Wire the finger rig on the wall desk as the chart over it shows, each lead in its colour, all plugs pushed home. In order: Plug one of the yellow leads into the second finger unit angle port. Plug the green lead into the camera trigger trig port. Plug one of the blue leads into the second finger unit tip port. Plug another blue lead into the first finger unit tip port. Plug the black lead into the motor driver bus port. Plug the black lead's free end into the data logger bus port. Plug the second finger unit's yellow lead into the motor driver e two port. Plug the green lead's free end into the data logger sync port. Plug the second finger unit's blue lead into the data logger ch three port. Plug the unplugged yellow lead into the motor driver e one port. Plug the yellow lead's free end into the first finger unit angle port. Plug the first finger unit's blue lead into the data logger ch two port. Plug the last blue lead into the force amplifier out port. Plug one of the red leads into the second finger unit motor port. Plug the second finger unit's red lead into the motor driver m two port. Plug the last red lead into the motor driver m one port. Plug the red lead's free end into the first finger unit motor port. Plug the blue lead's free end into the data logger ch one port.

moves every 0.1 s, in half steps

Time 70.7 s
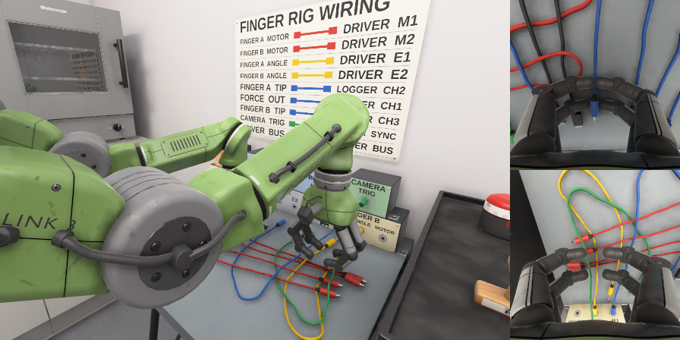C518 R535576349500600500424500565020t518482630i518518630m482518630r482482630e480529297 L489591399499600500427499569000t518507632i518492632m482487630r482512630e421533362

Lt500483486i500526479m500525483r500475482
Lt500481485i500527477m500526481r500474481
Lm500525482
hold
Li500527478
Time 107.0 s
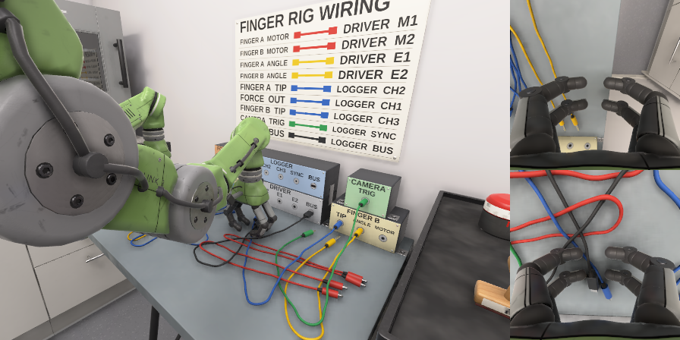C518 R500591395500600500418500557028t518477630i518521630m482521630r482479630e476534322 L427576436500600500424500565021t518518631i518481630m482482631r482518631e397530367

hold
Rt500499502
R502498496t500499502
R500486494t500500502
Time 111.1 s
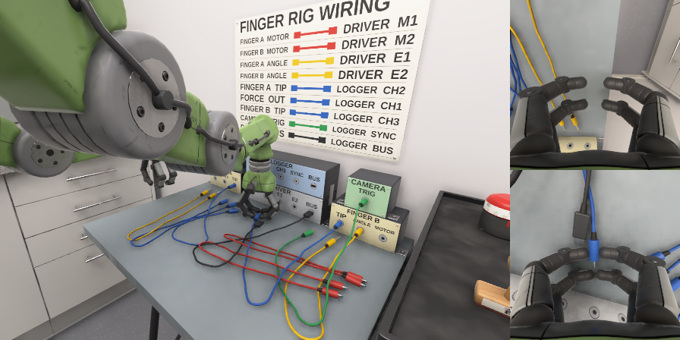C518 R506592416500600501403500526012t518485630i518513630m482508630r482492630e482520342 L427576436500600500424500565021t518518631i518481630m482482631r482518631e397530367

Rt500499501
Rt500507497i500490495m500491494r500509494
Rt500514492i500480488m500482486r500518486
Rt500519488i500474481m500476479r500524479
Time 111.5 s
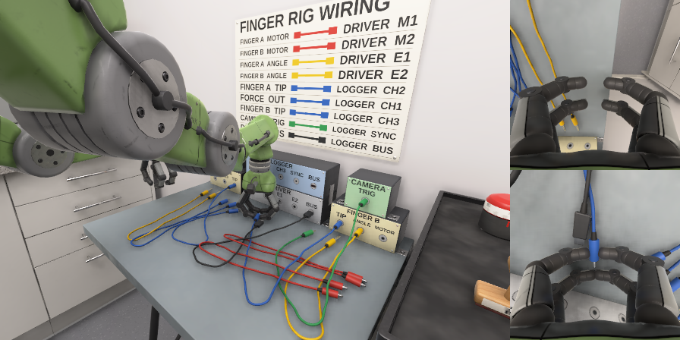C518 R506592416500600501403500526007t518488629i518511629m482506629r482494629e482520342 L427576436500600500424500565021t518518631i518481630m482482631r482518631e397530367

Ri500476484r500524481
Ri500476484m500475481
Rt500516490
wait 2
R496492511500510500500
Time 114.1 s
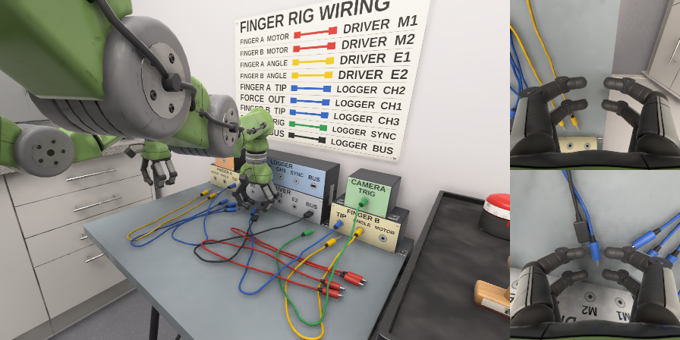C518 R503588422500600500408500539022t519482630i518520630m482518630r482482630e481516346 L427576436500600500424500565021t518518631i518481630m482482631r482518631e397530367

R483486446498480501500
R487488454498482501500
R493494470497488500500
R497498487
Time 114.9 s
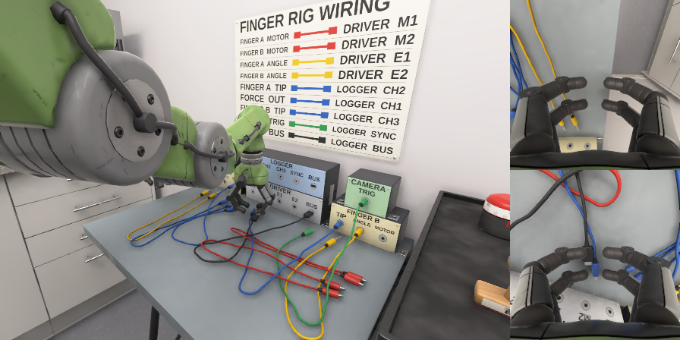C518 R500586412500600500403500525020t519482630i518518630m482518630r482482630e479523338 L427576436500600500424500565021t518518631i518481630m482482631r482518631e397530367

R500496494
R501488489
R505482478
R511484454
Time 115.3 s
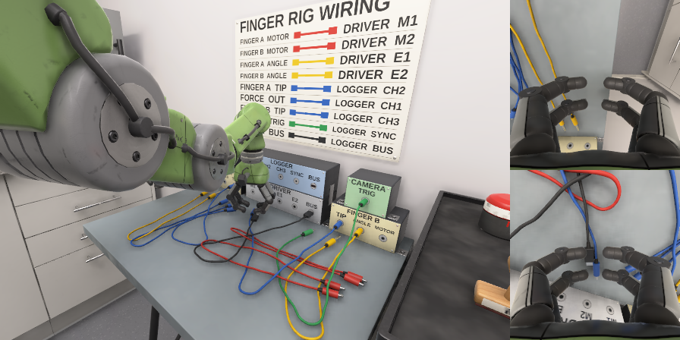C518 R501584410500600500403500525020t519482630i518518630m482518630r482482630e479524336 L427576436500600500424500565021t518518631i518481630m482482631r482518631e397530367

R514494433
R512508440
R507518465
R504516486
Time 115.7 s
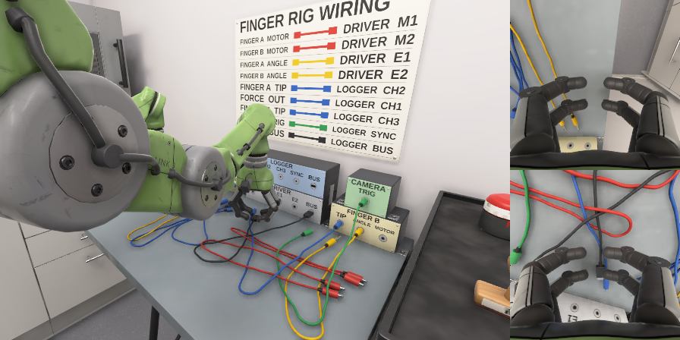C518 R503585400500600500403500525020t519482630i518518630m482518630r482482630e478529327 L427576436500600500424500565021t518518631i518481630m482482631r482518631e397530367

hold
hold
hold
R499498498487500503500
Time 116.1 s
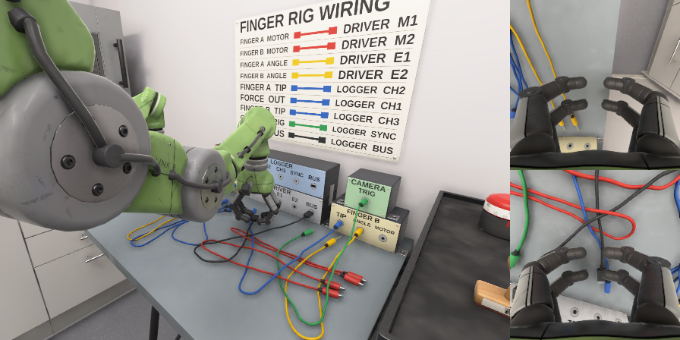C518 R503586400500600500403500525020t519482630i518518630m482518630r482482630e478530327 L427576436500600500424500565021t518518631i518481630m482482631r482518631e397530367

R499500498472500508500
R498500501464500510500
R498504501467502510500
R500516500478500505500
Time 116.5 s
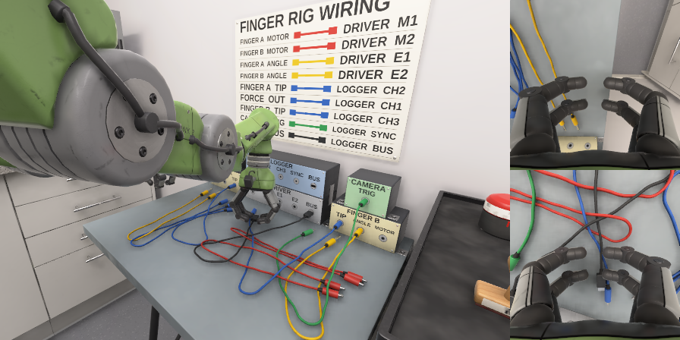C518 R503586399494597478403500526020t519482630i518518630m482518630r482482630e482519340 L427576436500600500424500565021t518518631i518481630m482482631r482518631e397530367

R499528496491500502500
R499524493
hold
hold
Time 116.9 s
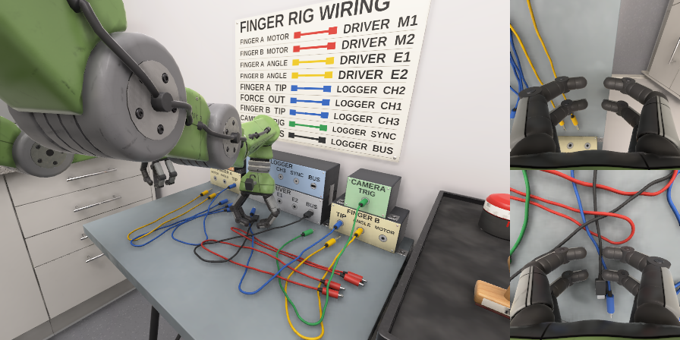C518 R502590399493596474403500526020t519482630i518518630m482517629r482482630e483517343 L427576436500600500424500565021t518518631i518481630m482482631r482518631e397530367

Rt500503500i500498500m500499501r500502500
Rt500505500i500496500m500497501r500505500
Ri500496500
Rt500504500i500496500m500497501r500505500
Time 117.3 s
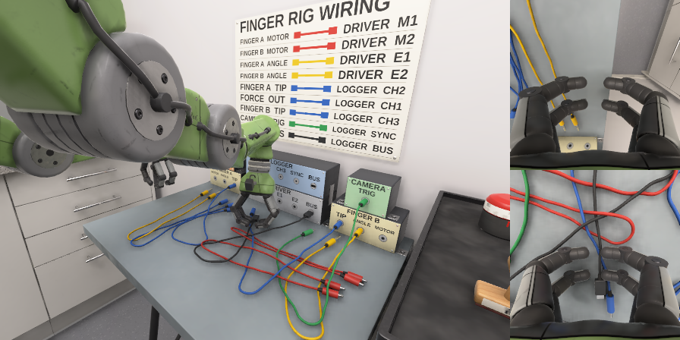C518 R502590399493596475403500526013t519486630i518515630m482516629r482486630e483517343 L427576436500600500424500565021t518518631i518481630m482482631r482518631e397530367

R502504496t500503500i500496500m500502501r500505500
Rt500503500i500496500r500505500
Rt500503500i500495500r500505500
Rt500503500i500495500r500505500
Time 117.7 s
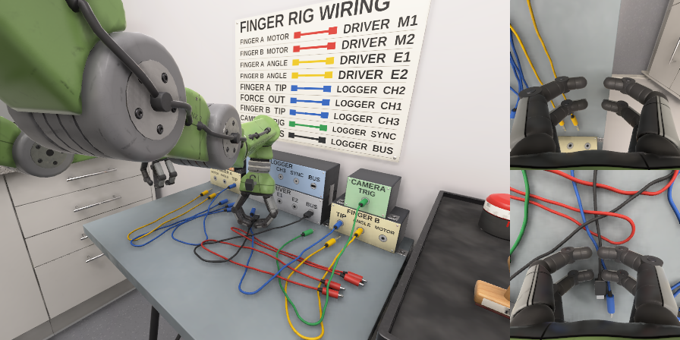C518 R503590399493596475403500526005t519490630i518510630m482517629r482491630e483517343 L427576436500600500424500565021t518518631i518481630m482482631r482518631e397530367

Rt500503500i500495500m500502502r500505500
Rt500504500i500495500r500505500
Ri500495500r500505500
Rt500504500i500495500r500505500
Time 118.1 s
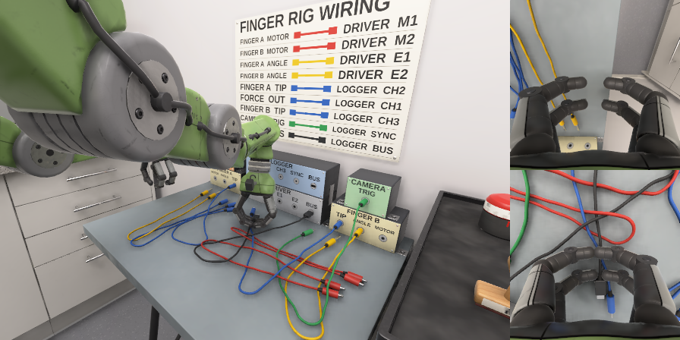C518 R503590399493596475403500526000t519493631i518506631m482517629r482497631e483517343 L427576436500600500424500565021t518518631i518481630m482482631r482518631e397530367

Rt500505500i500494500
hold
Rt500506499r500500499
Rt499504496i500493495m500498500r500504497
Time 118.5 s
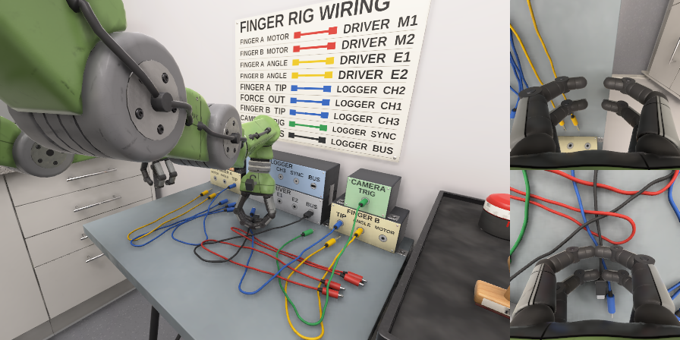C518 R503590399493596475403500526000t519494633i518506634m482517629r482499631e483517343 L427576436500600500424500565021t518518631i518481630m482482631r482518631e397530367

Rt499510492i500484488m500489496r500512492
R500502494500502500500t500516486i500475479m500480489r500520484
R511496488502510499500t500517487i500475480m500479489r500520484
R521490482502520499500t500514489i500478483m500483492r500517487
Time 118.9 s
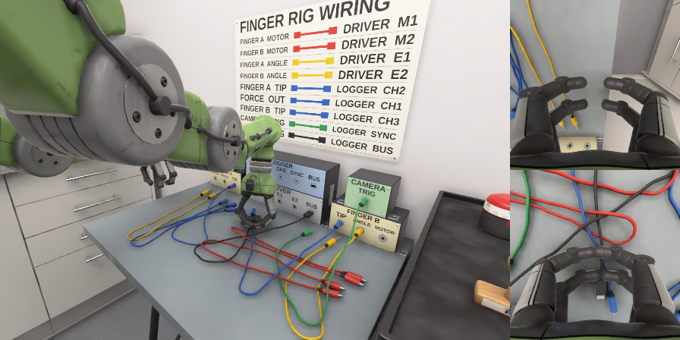C518 R503590399492597475404500528000t518495632i518505632m482516628r482501629e483518342 L427576436500600500424500565021t518518631i518481630m482482631r482518631e397530367

R526490478503530497500i500477483m500482492
R523494475503538497500t500515488i500476482m500482490r500518485
R520500478505540496500i500476481m500481489r500519484
R521502485506540498500t500516487i500475480m500480488
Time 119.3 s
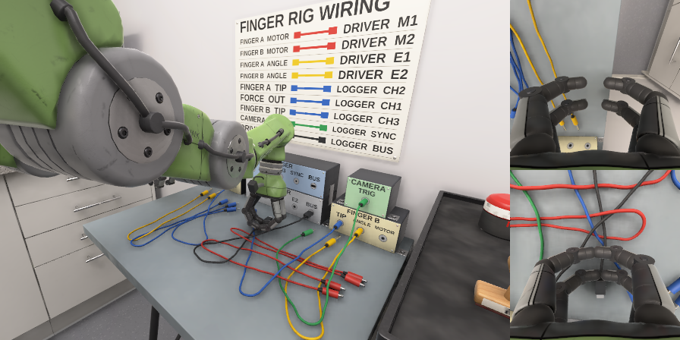C518 R508589395489597481415500553000t518495632i518505632m482516629r482501630e485522336 L427576436500600500424500565021t518518631i518481630m482482631r482518631e397530367

R518504490503538497500r500520483
R516504494503534497500
R509502498503520497500t500510491i500483486m500484492r500512489
R503500497502508499500t500497496i500499494m500494498r500495497
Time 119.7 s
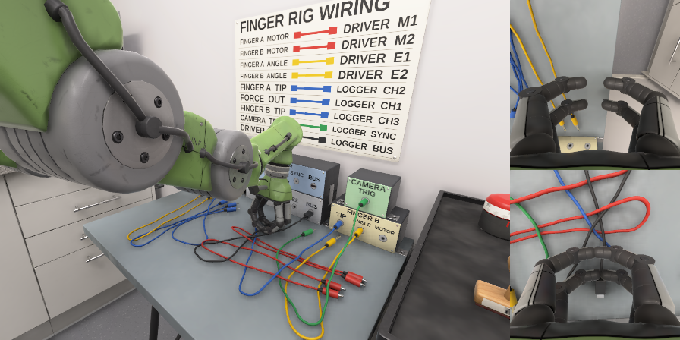C518 R511590394487598485427500569000t518494631i518505632m482516629r482500630e487525333 L427576436500600500424500565021t518518631i518481630m482482631r482518631e397530367

R500498497t501488500i500511498m500501501r500483500
Rt500488502i500513500m500503502r500481501
Rt500491502m500506503r500483502
Rt500496500m500503501r500493501
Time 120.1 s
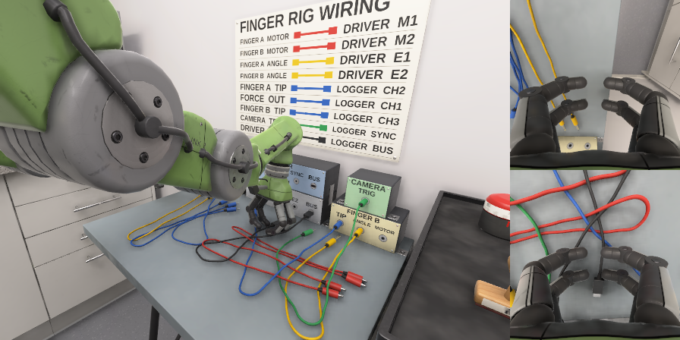C518 R511590394487598485428501569018t518482632i518516630m482518631r482482630e487525333 L427576436500600500424500565021t518518631i518481630m482482631r482518631e397530367

hold
Rr500501500
hold
hold
hold
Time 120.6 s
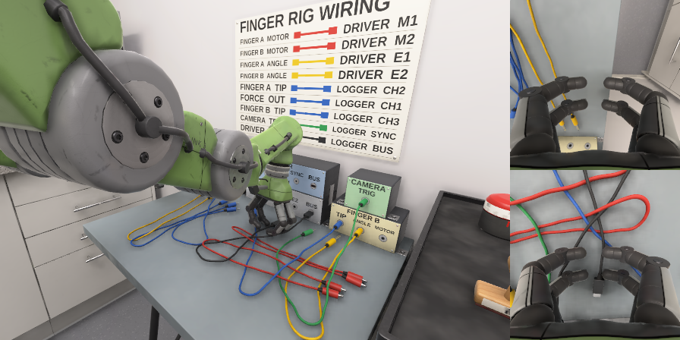C518 R511590394487598485428501569020t518482631i518517631m482518631r482482630e487525333 L427576436500600500424500565021t518518631i518481630m482482631r482518631e397530367

R500490497508500494500
R499478498517500486500
R499472498521500482500
R497472497521500482500
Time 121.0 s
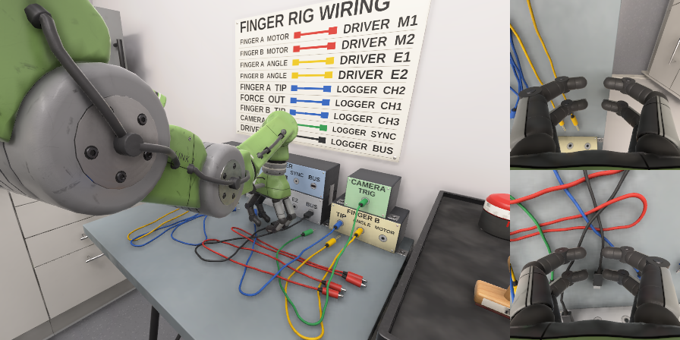C518 R511587395494600495428500569020t518482631i518518631m482518631r482482630e483529328 L427576436500600500424500565021t518518631i518481630m482482631r482518631e397530367

hold
R500494497503500495500
hold
hold
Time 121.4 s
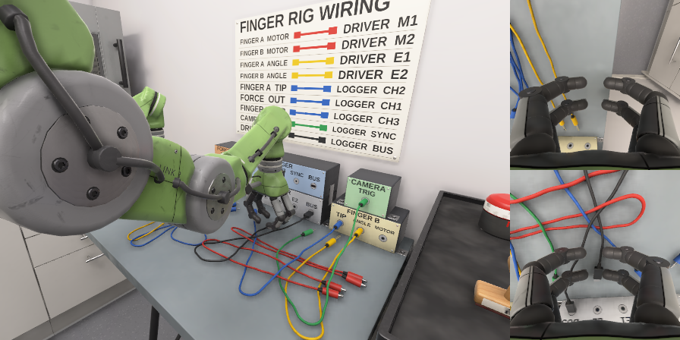C518 R511585395500600500428500569020t518482631i518518631m482518631r482482630e481532324 L427576436500600500424500565021t518518631i518481630m482482631r482518631e397530367

hold
hold
R503500513501514502500t500498500i500503500m500503500r500498500
R506504526503528500500
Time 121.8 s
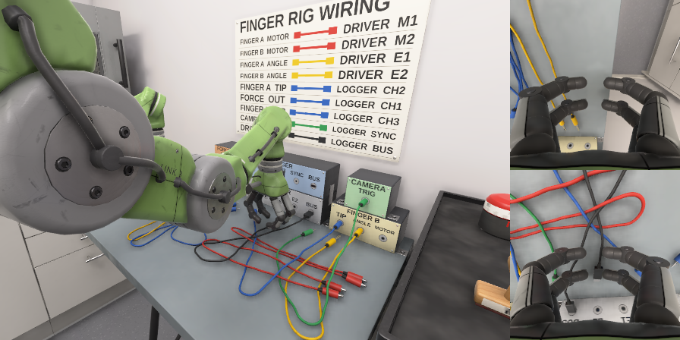C518 R512585396500600500430500571021t518481631i518518631m482518631r482482630e482531325 L427576436500600500424500565021t518518631i518481630m482482631r482518631e397530367

R505504522502522499500m500502500r500498500
hold
R500498500500502500500
hold
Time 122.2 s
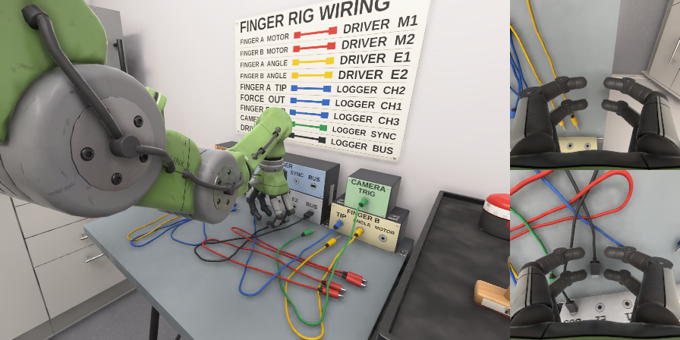C518 R512586399500600500437500578025t518480631i518520631m482520631r482480631e482530328 L427576436500600500424500565021t518518631i518481630m482482631r482518631e397530367

hold
R500512494
R502524496500498500500
R500532497
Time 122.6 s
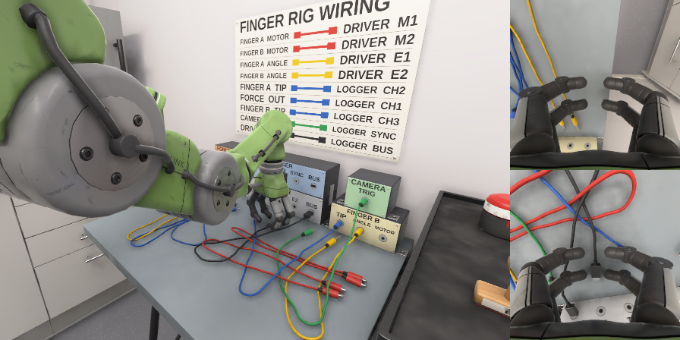C518 R512588399500600500437500578025t518480631i518520631m482520631r482480631e482531328 L427576436500600500424500565021t518518631i518481630m482482631r482518631e397530367

R502528499
R500518497
hold
R499502496
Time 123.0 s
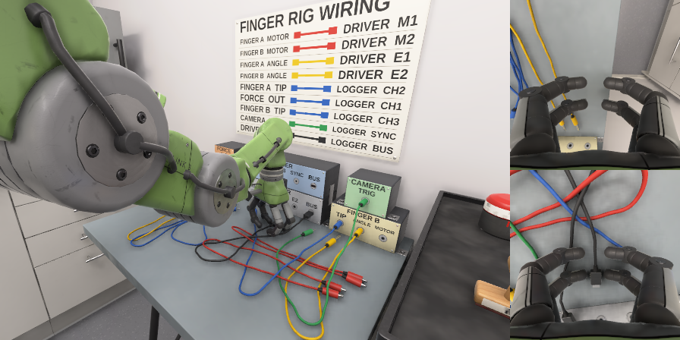C518 R513592399500600500437500578025t518480631i518520631m482520630r482480630e483531328 L427576436500600500424500565021t518518631i518481630m482482631r482518631e397530367

Rt500504500i500497500m500497500r500502500
Rt500506500i500495500m500495500r500505500
hold
Ri500495500m500495500r500505500
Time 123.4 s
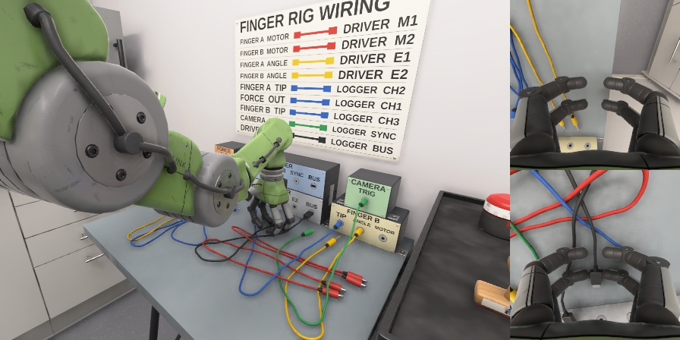C518 R513592399500600500437500578016t518484630i518517630m482517630r482484630e483532328 L427576436500600500424500565021t518518631i518481630m482482631r482518631e397530367

Rt500502500i500495500m500495500r500505500
Rt500503500i500495500m500500501r500500501
Rt500503500i500495500m500501500r500499500
Rt500504500i500495500
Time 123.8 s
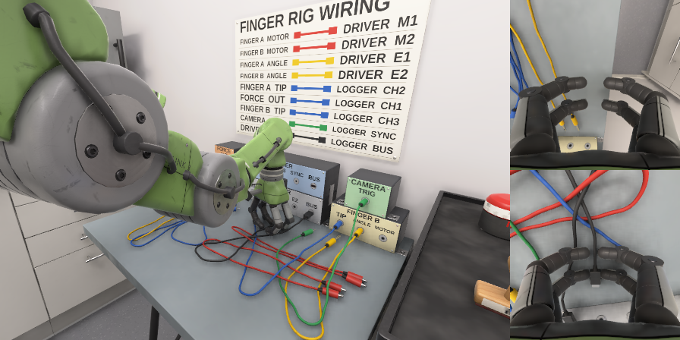C518 R513592399500600500437500578008t518487631i518511630m482515631r482485631e483532328 L427576436500600500424500565021t518518631i518481630m482482631r482518631e397530367

Rt500504500i500495500
Rt500504500i500495500
Rt500504500i500495500
Rt500504500i500495500
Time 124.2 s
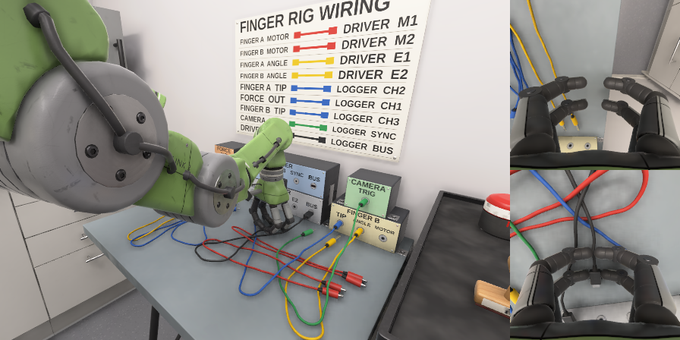C518 R513592399500600500437500578000t518490631i518507631m482516631r482484631e483532328 L427576436500600500424500565021t518518631i518481630m482482631r482518631e397530367

Ri500495500
Rt500502498i500494497m500495498r500505498
Rt500509493i500484489m500484491r500516491
Rt500516487i500476480m500475484r500525484
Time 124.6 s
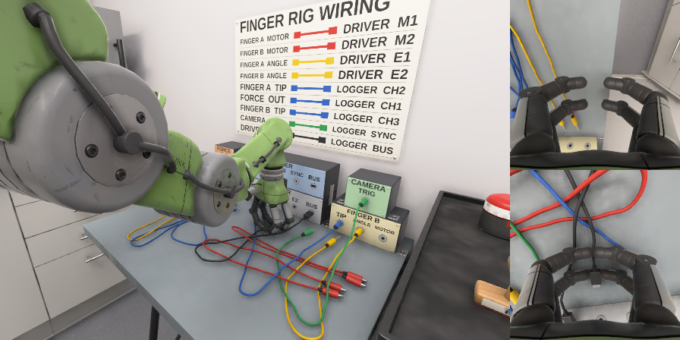C518 R513592399500600500437500578000t518491631i518505631m482514630r482486630e483531328 L427576436500600500424500565021t518518631i518481630m482482631r482518631e397530367

Rt500518486i500474478m500474482r500526482
Rt500516488i500476480
hold
Ri500477481r500524484
hold
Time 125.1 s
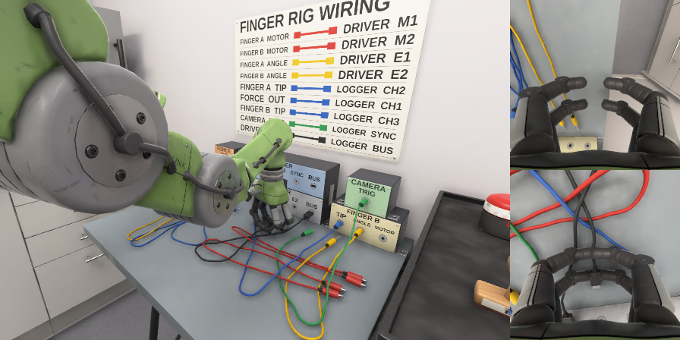C518 R513592399500600500437500578000t518493629i518503629m482514629r482487628e482532327 L427576436500600500424500565021t518518631i518481630m482482631r482518631e397530367

R499496498t500516488
R497478497
R500456497500498500500
R508436494502496499500
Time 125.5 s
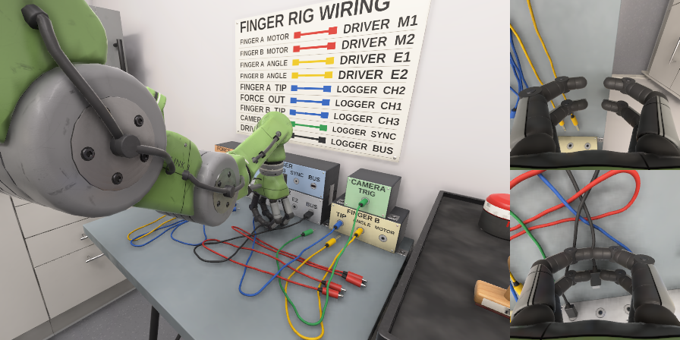C518 R513587399500600500436500577000t518493629i518503629m482514630r482487629e482531327 L427576436500600500424500565021t518518631i518481630m482482631r482518631e397530367

R517426486500494500500
R540414466500484500500
R562408455500476500500
R569424467498478501500
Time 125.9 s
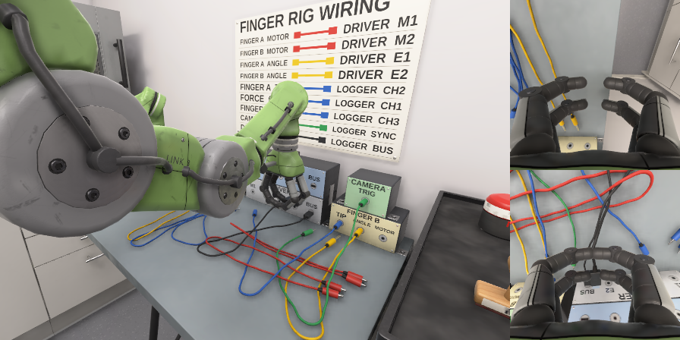C518 R522570392500600501428499569000t518493629i518503629m482514630r482487628e485527325 L427576436500600500424500565021t518518631i518481630m482482631r482518631e397530367

R564450492497484500500e537448519 Le501502502
R554476517497490500500
R542492530
R522500523
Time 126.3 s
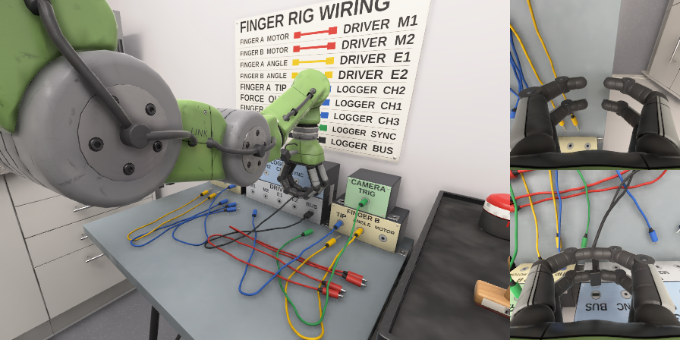C518 R532565396500600499424500564000t518493629i518503629m482514630r482487628e492518330 L427576436500600500424500565021t518518631i518481630m482482631r482518631e397530367

R508498509
hold
hold
hold
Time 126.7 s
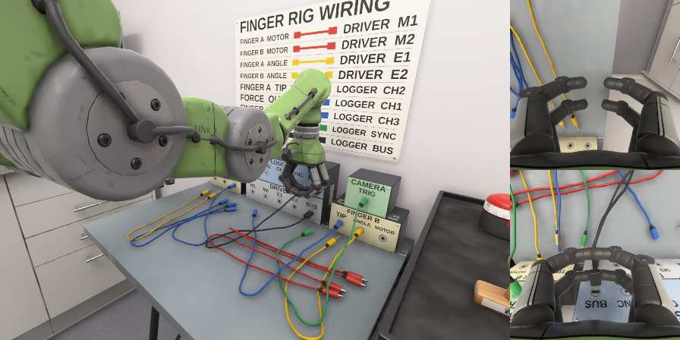C518 R532565397500600500424500565000t518493629i518503629m482514630r482487628e493517332 L427576436500600500424500565021t518518631i518481630m482482631r482518631e397530367

hold
R503498500
R505496503502500499500
R508496503
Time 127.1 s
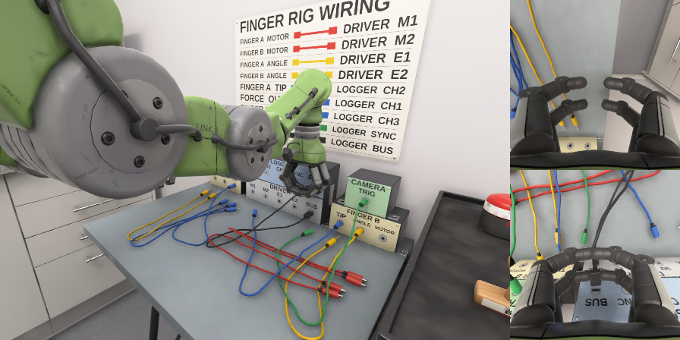C518 R533565397500600500424500565000t518493629i518503629m482514630r482487628e493517332 L427576436500600500424500565021t518518631i518481630m482482631r482518631e397530367

R508498503
R508500503
R507500505
R506500508
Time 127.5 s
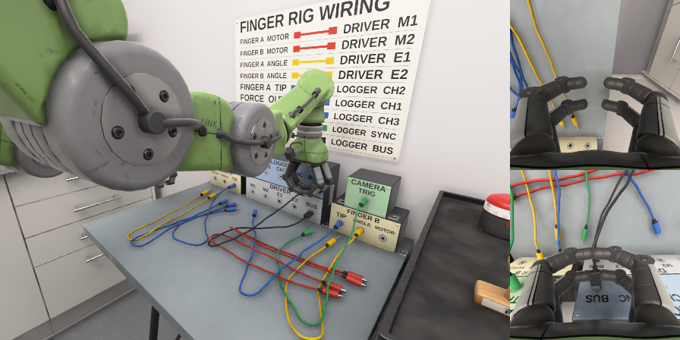C518 R535565399500600500424500565000t518493629i518503629m482514630r482487628e495516333 L427576436500600500424500565021t518518631i518481630m482482631r482518631e397530367

R506498508
R509494511
R512494514
R514494517
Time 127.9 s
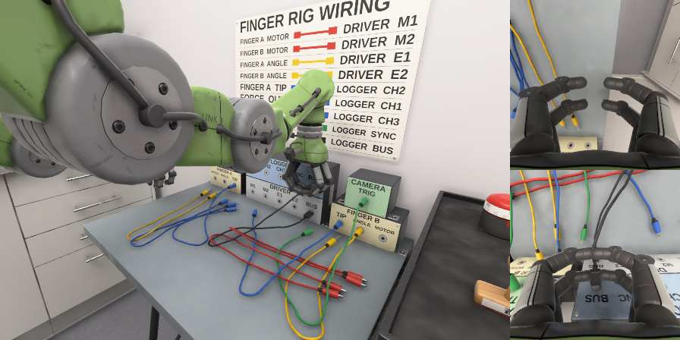C518 R535565399500600500424500565000t518493629i518503629m482513629r482487628e495515334 L427576435500600500424500565021t518518631i518481630m482482631r482518631e397530367

R503502503500500500500
R502500499
hold
hold
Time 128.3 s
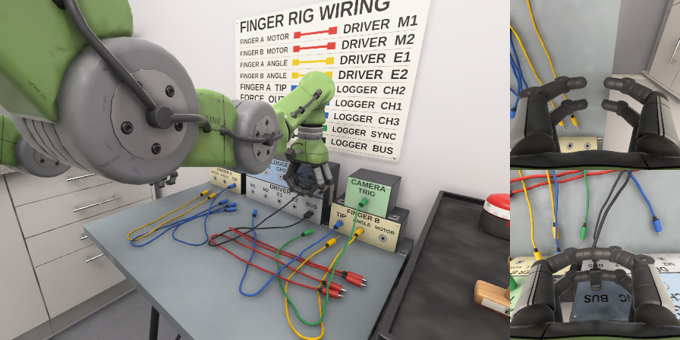C518 R535566400500600500424500565000t518493629i518503629m482513629r482487628e495515334 L427576436500600500424500565021t518518631i518481630m482482631r482518631e397530367

R499494496
hold
hold
hold
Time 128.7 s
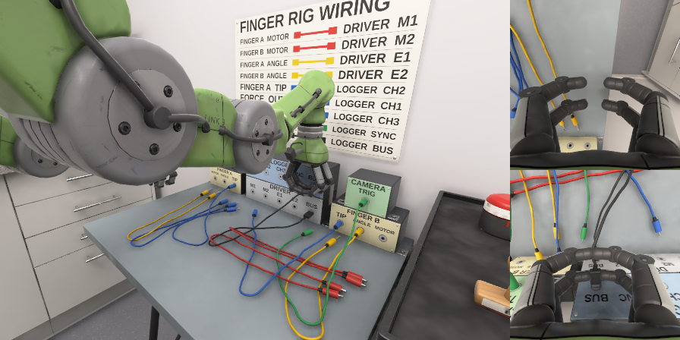C518 R535566400500600500424500565000t518493629i518503629m482514629r482487628e495515334 L427576436500600500424500565021t518518631i518481630m482482631r482518631e397530367

R503496500502500499500
R505494503
R508494506
R509492508502500499500
